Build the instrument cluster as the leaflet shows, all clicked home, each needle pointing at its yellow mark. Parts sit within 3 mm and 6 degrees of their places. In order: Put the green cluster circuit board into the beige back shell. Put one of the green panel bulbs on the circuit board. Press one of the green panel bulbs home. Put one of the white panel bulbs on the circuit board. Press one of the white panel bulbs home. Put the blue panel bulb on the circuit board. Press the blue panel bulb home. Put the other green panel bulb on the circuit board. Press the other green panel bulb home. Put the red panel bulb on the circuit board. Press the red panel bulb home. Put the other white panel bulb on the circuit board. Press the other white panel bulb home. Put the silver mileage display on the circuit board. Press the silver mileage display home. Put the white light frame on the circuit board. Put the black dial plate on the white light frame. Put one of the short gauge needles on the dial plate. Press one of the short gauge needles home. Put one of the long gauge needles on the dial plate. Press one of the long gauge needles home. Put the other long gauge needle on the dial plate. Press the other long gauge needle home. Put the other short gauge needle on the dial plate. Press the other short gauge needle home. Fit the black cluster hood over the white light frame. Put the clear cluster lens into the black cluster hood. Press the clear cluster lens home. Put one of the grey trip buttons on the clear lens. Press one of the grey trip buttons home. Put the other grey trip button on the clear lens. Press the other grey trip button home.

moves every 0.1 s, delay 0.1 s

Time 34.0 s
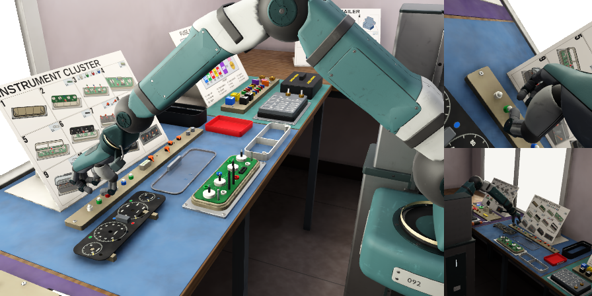C526 R431624445502599513402499522009t517530607i518564608m506543574e526522407

hold
hold
R500501500
R500507501
R501514501
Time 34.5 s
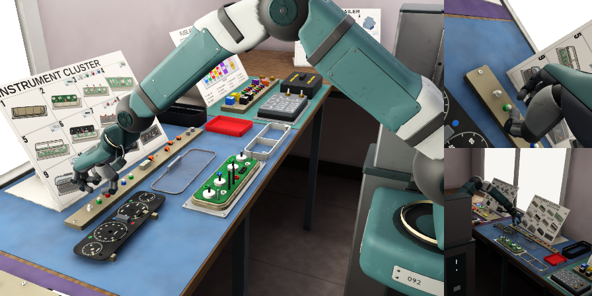C526 R431625445502599513402499522009t517530607i518564608m506543574e526522407

R501516501
R500513501
R500507500
hold
hold
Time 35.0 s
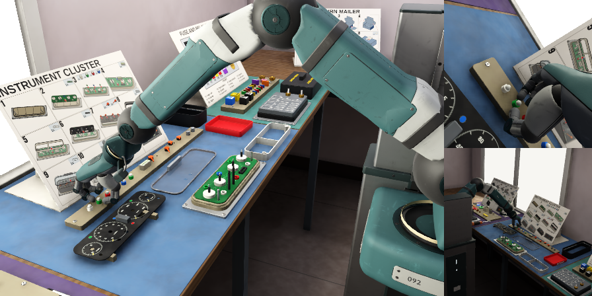C526 R431631445502599514403499522009t517530607i518564608m506543574e524525408

hold
R500501500
R500502500
hold
Ri500500501
hold
hold
R500502500500500500500t500505500i500495501
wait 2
R501502500i500495500
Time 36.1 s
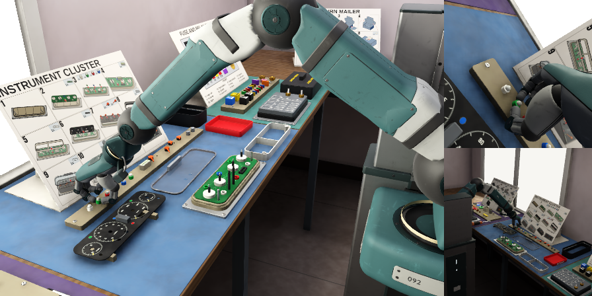C526 R431631445501599514403498522002t517534607i518559608m506543574e524525408

Rt500497500i500499500
Rt500499499i500498499
Rt501502498i501497498m500500497
Rt501504498i501496498
R501496500t501504498m500500497
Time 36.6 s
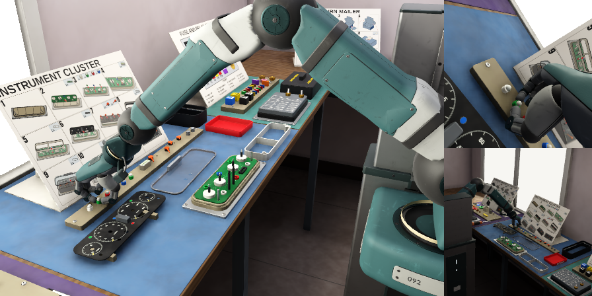C526 R431631445501599514403498522002t518534606i519557607m506543572e524525408

R501487500t500504498i500495498m500500497
R508477502500501500500m500500497
R522471504500502501500t500504499m500500497
R535474506500504501500i501495498m500500497
R545483508500505501500m500500497
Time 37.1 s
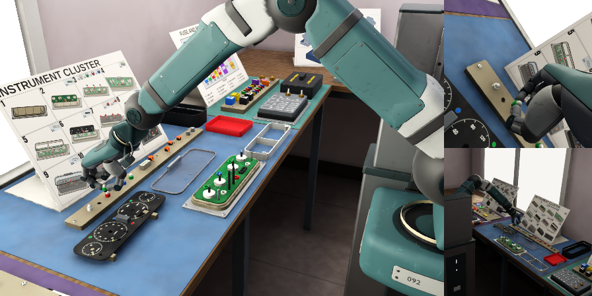C526 R439620447501599514403497525001t517534606i519557607m506544567e532515407

R550492509501505501500t501505498m500500497
R552497510501506500500
R553499510500506500500i501495498m500501498
R553500510500507500500
R554501510501507501500
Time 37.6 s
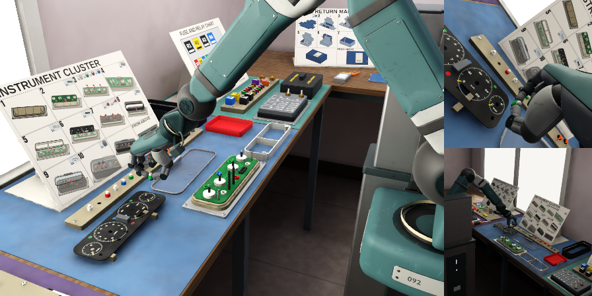C526 R466618451500599515407495536001t518534606i519557607m506544564e547504405

R553502511501508500500
R550505510500508500500
R543509509500507500500
R532512507501505500500
R519513506
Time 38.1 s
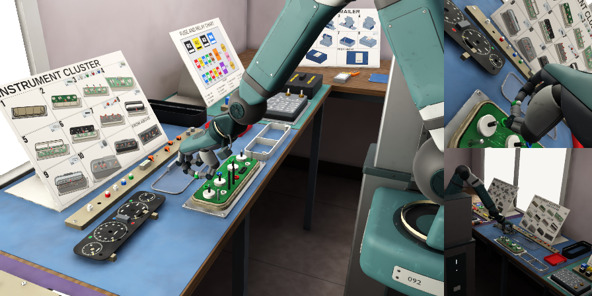C526 R489621455500599516412493547001t518534606i519557607m506545564e557499405

R509511504500502499500
R504506502
hold
hold
hold
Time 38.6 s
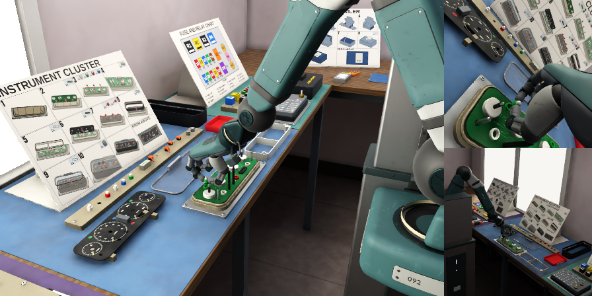C526 R492624456501599516413493548001t518534606i519557607m506545564e556500406

R499503500
R499507499
R499507500
R499505500
R500503500
hold
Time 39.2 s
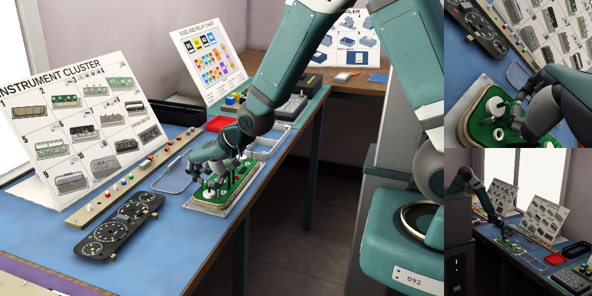C526 R491627456501599516413493548001t518534606i519557607m506545564e554502408

hold
Rt500504499m500500499
Rt500501499i500498499
Rt500499500i500501500m500500501
Rt501496500i500503500m500500501
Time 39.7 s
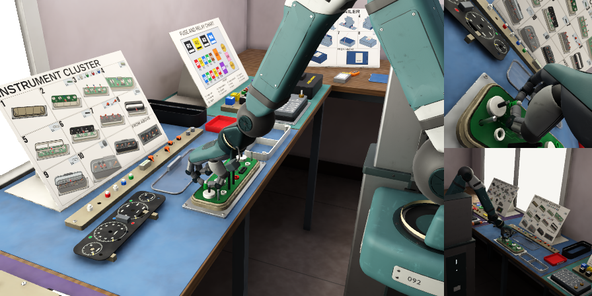C526 R491627456501599516413493548001t517534606i519557608m506545563e554502408

Rt500495500i500505500
hold
Rt500499500i499504500m500499502
Rm500499506
R499498500m500499507
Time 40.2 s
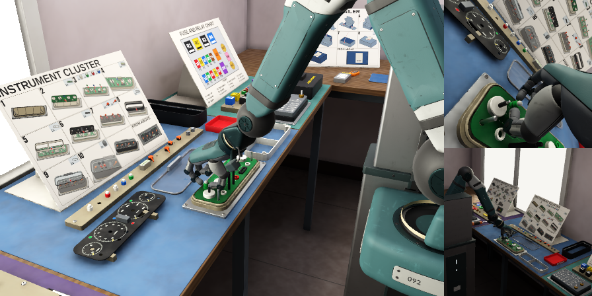C526 R491627456501599516413493548009t518530606i518563608m506544565e554502408

R499491500500500500500m500500506
R499483501499501500500m500500505
R494482505496505501500
R489487510492509502500
R486495512490511501500
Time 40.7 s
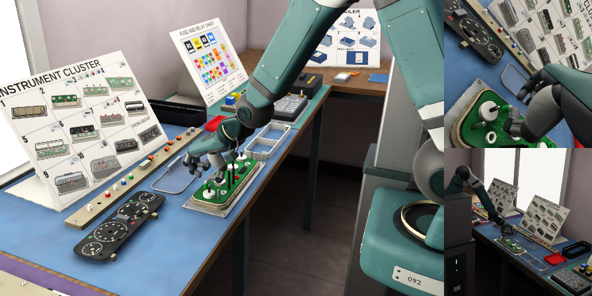C526 R490621457501599512415495552008t518530606i518564608m506543573e557500406

R487502511491511501500
R492510507494507501500
R496514504497504501500
R499514501
R500512500500500500500
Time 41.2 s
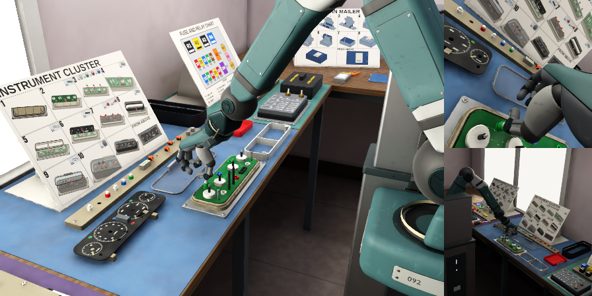C526 R485624461500600500423500564008t518530606i518564608m506543574e552503410

R501509499t500500501
hold
Rt500499502
hold
R501506500t500498502
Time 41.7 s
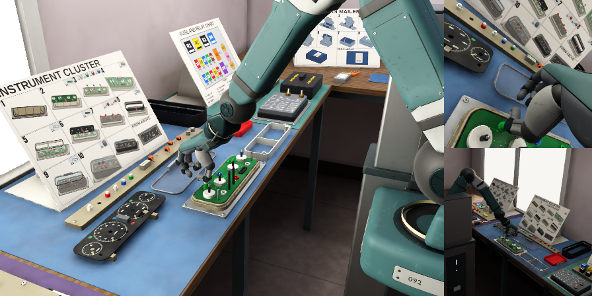C526 R485625461501600499423501564007t517531605i518564608m506543574e552504410

R500498500t500498502
R497489498501499501500
R484482493503494500500
R469480487504489499500t500500499
R458487482504486499500
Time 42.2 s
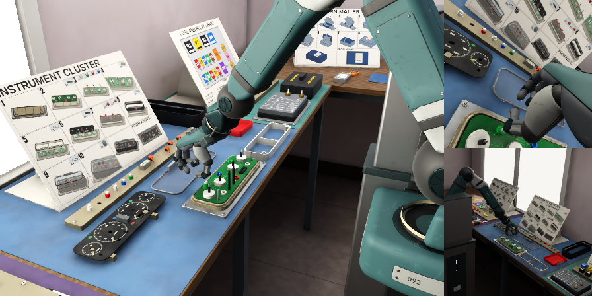C526 R481620459501600501419500559009t517530607i518564608m506543574e552503407

R453494480504485499500t500501499
R451498478504485499500
R450499478504485499500
R450500477504486499500
R451501477505486499500
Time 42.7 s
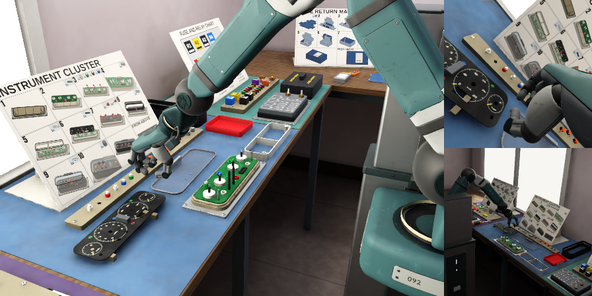C526 R456617449503600509407499536008t517530606i518564608m506543574e540508406

R451502477505486500500
R452504478505487500500
R459509481504489500500
R467513485503492500500
R479515490502495501500
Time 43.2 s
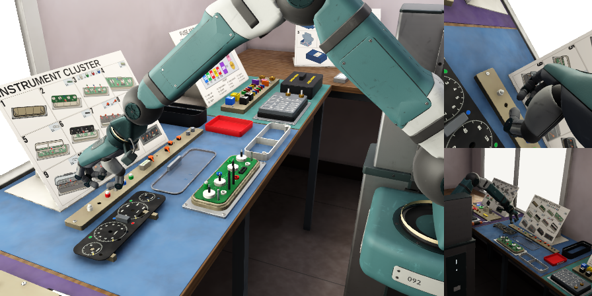C526 R433620439502598518401499514008t517530606i518564608m506543574e527519404

R490514494
R497508497
R499502499
R500500499500500500500
hold
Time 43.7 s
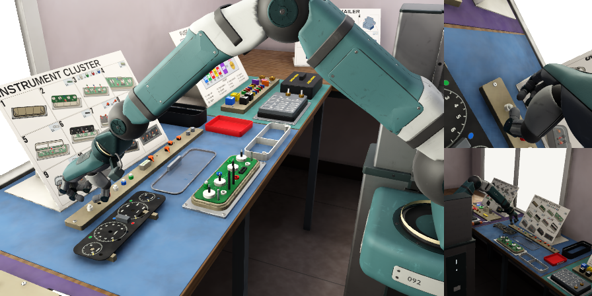C526 R428625437500598519401498510008t517530606i518564608m506543574e525521404

R500501500
R500507502
R500513503
R500515503
R500512501
R500507500
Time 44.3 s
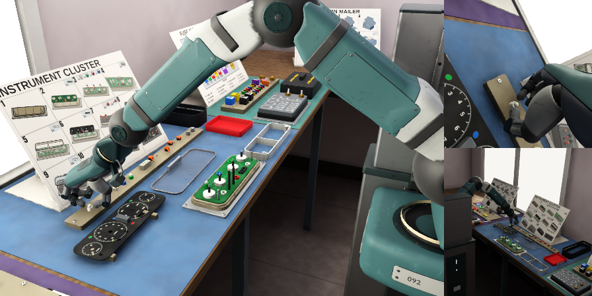C526 R428630438501598519401498511008t517530606i518564608m506543574e523524405

hold
hold
R500501500
R500502500
Ri500501501
hold
hold
Rt500505500i500496501
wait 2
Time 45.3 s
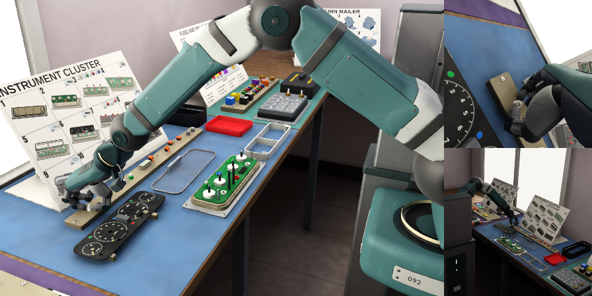C526 R428631438500598519401498511004t517534606i518561607m506543574e522525405

Ri500496500
Rt500499500i500498500
Rt500498499
Rt501501499i501497499m500500498
Rt501504498i501496498m500500497
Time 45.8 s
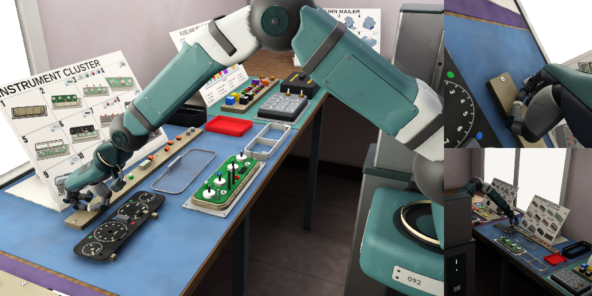C526 R428631438500598519401498511002t517534606i518559607m506543573e522525405

R501496500t501504498m500500497
R502486500t500504498i500495498m500500497
R508473502500501500500t500503499i500496499m500500497
R519465503500502500500t500501500i500498500m500500497
R533467505500503500500m500500497
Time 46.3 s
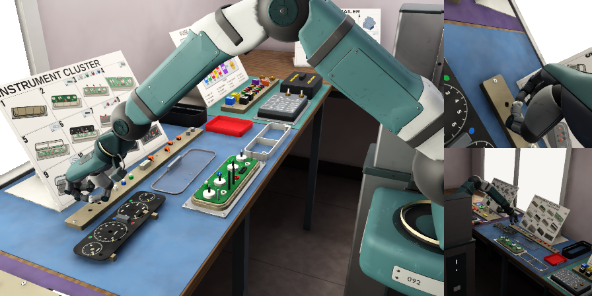C526 R432621439500598519401498512001t518535606i518558607m507543568e528518404

R545478507500504501500
R553489509501505501500t500502499i500497499m500501498
R556496509500505500500t500503499m500501498
R556499509500506500500i501496498m500501498
R556500509500507500500t500504498m500501498
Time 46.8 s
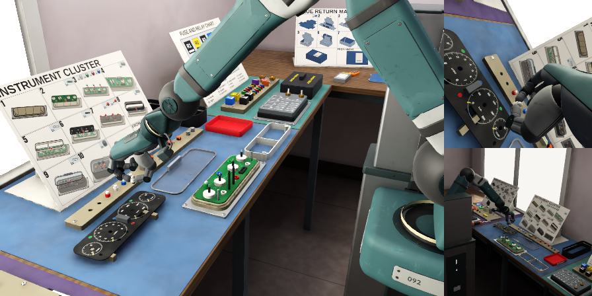C526 R458615442500598520402496521001t518535606i518557608m507544565e545504401

R556501510500507500500i501496497m500501498
R557501511501508500500
R557502511501508500500t501506498i501495498
R557503510501509500500
R552508509500509500500
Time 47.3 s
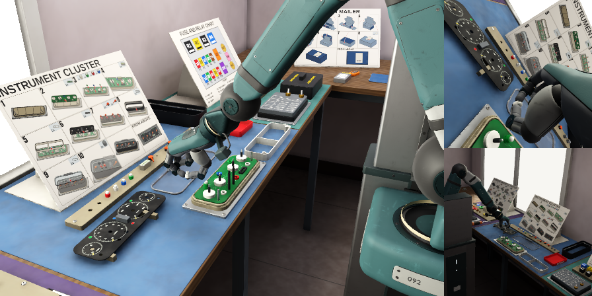C526 R487615447501598521406494534001t518535606i519557608m507545563e561497399

R545515509500508500500
R532519508501506500500
R518519505
R508514503t500504498
R503507502500501499500t500502499i500497498
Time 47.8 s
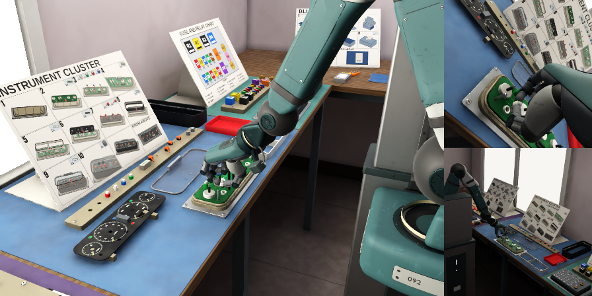C526 R501624449502598521410493542001t518535606i519557608m507545563e562497402

Rm500499501
Rm500499502
Rm500499503
R500502500
R500505499500500500500
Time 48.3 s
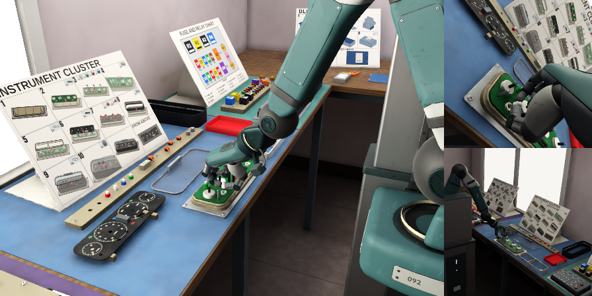C526 R502624449503598521410494543001t518535606i518557608m507544566e561497402

R500507499
R500506499
R500504500
hold
hold
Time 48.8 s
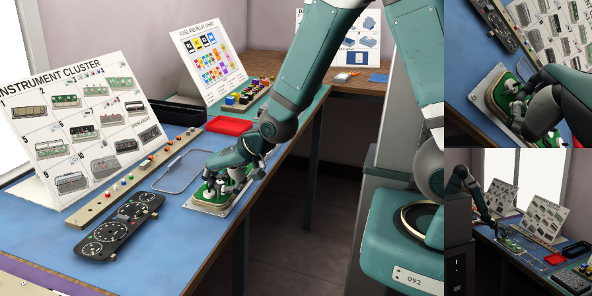C526 R501627449503598521410493542001t518535606i518558607m507544566e559498404

Rt500502500
hold
Rt500501500i500498500
Rt500500499i500499500
Rt500498500i500502500
Rt500495501i500504499
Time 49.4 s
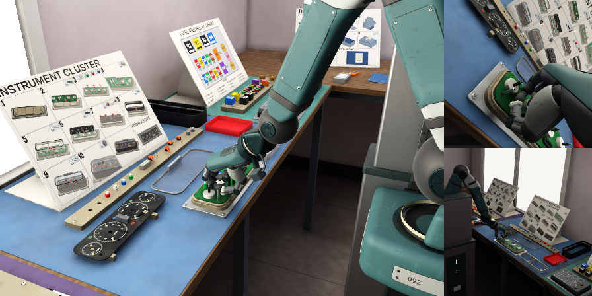C526 R501627449503598521410494542002t518534606i518558608m507544566e559498404

Rt500496500
Rt500498500
Ri499502501m500500503
Rm500499505
R500495500t500499500m500500506
R500487500i500501500m500500505
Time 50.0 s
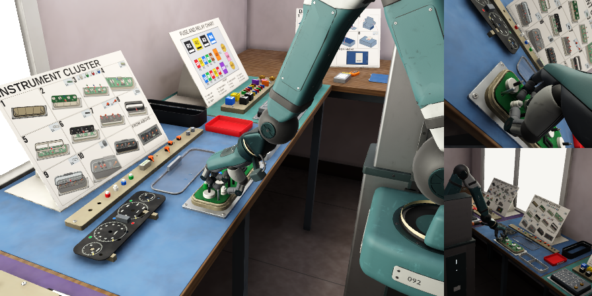C526 R502627449503598521410494543007t518531606i518563608m507544570e560498403

R498481502499503503500m500500502
R494479505498507507500m500500502
R491484508496510509500
R490492509496511510500
R490499510496511511500
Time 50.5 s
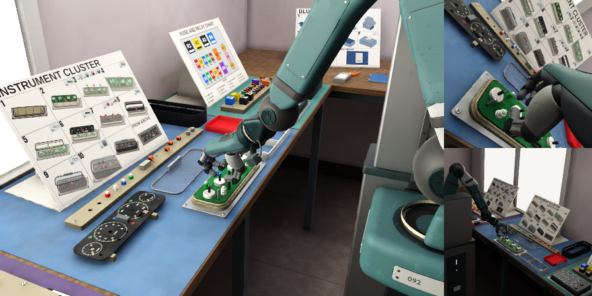C526 R499618451495598517416487552009t518530606i518564608m507544574e564496400

R492504508496510510500
R494509506497507507500
R497513503499503504500
R499514501
R500513500
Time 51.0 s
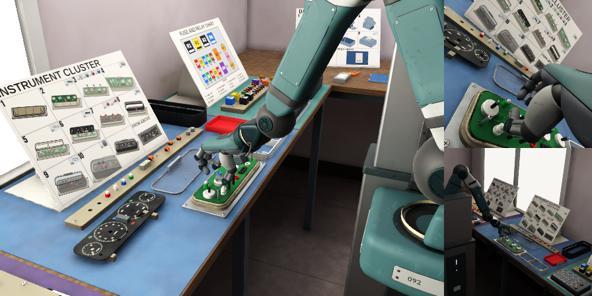C526 R495622454484598514425479563009t518530606i518564608m507544574e558499405

R500509500500500500500t500500501
hold
R500508500
hold
Rt500498503
hold
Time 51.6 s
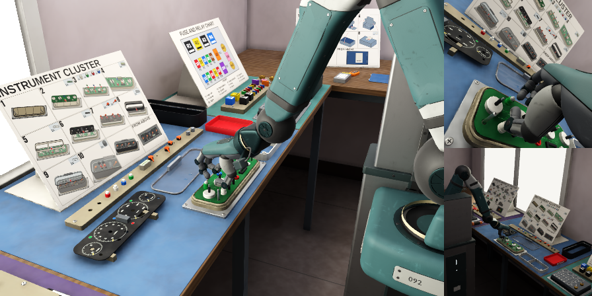C526 R495623454485598513425480563007t517532605i518564608m507544574e558499406

R499502500
R499494500t500497503
R491486496500498501500
R477480489500494499500t500499500
R463482484499491498500t500501499
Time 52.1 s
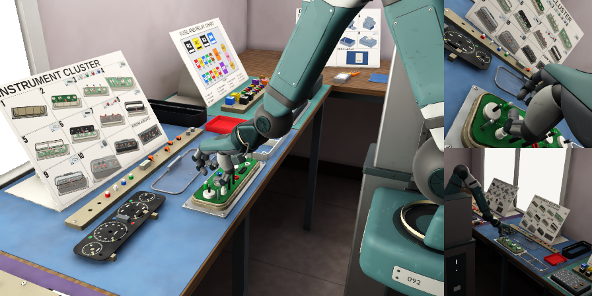C526 R491618452485598512423481561010t517529608i518564608m507544574e560498402

R455490481498490498500t500501498
R452496479498490498500
R451499478498490497500
R451500477498491497500
R451500477498491498500
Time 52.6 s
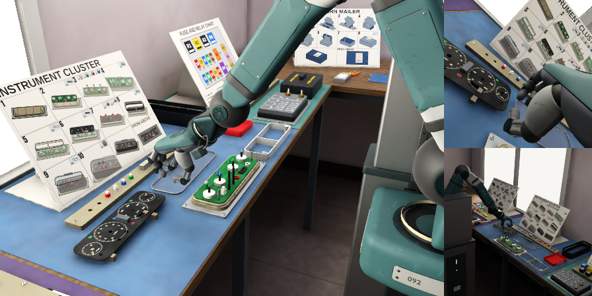C526 R467616442489599507412487547009t518530606i518564608m507544574e551501401

R451499477498492498500
R451499477498492498500
R451500477499492497500
R451500477499492497500
R452501477499493498500
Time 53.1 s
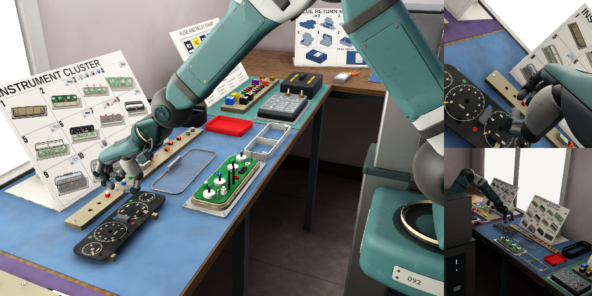C526 R441616431494600503406494534009t518530606i518564608m507544574e537509400

R452503477499494498500
R456507479499495498500
R463512483499496498500
R474515487499497499500
R486515493
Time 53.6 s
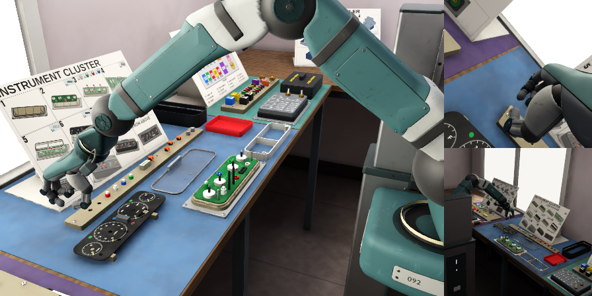C526 R421620422499600501403499525009t518530606i518564608m507544574e523522399

R495511496
R499505499
hold
hold
hold
B497500500
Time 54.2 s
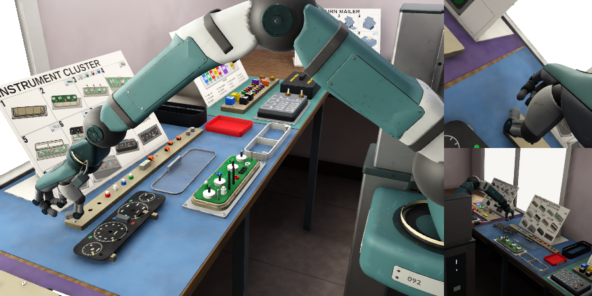C526 R420623421498600500403498525009t518530606i518564608m507544574e521524399

B487500500
B473500501
B458500501
B448500502
B441500502
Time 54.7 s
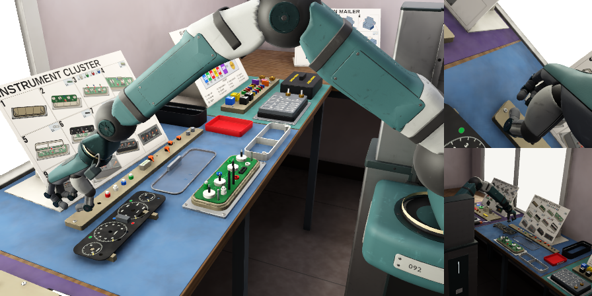C526 R425623432498600501403498525009t518530606i518564608m507544574e528524413

B439500502
R500500499 B440500502
B445500502
B453500502
B465500502
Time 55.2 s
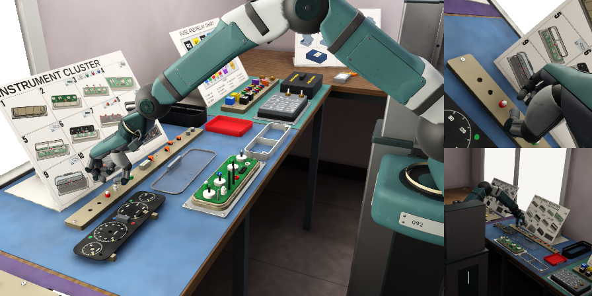C526 R438623459498600500403498524009t518530606i518564608m507544574e541523439

B479500501
hold
hold
hold
hold
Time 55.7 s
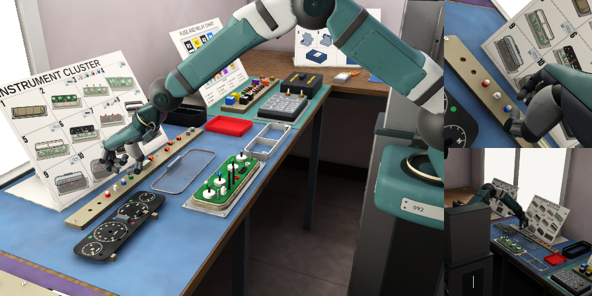C526 R441623465498600500403498524009t518530606i518564608m507544574e543523444

R500509501
R499517501
R499520502
R499515501
R500509500
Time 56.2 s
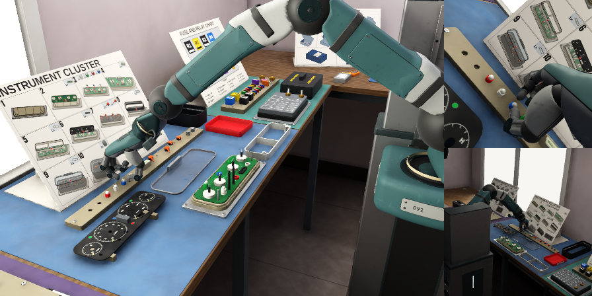C526 R441630466498600500403498524009t518530606i518564608m507544574e540527445

hold
hold
R501501500
R500502500
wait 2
Rt500505501i500496501
hold
